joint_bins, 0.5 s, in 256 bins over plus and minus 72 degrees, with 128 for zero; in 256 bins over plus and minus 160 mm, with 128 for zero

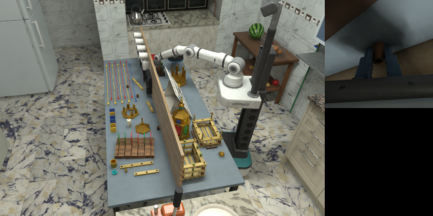R joints 30 83 38 3 33 -17, 784 -417 21, 39 -20 -90, 29 95 -8, 19. Torso joints 600. Base. Camera 521 1750 1369, 5 -77 -64, -100 -7 0

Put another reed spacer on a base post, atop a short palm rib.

128 112 144 127 128 130 22 128 128 128 128
